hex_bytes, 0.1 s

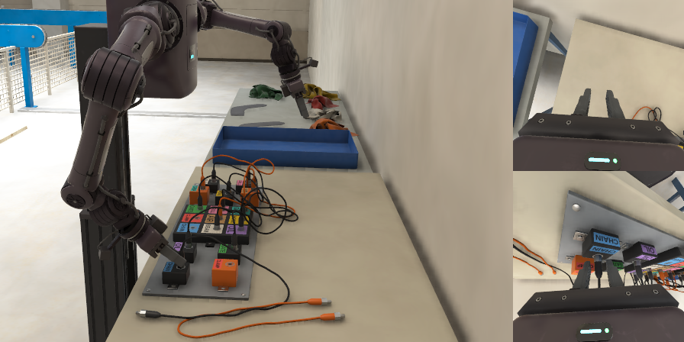R -172 612 1241, 64 70 32, -45 0 89, 29. L 169 419 1957, 37 93 4, 12 0 -99, 28. Base. Camera 670, 1 31 95, 100 -2 0

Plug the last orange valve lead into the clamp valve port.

7D67F473D800800800BD9800800800800800800BE4800800800
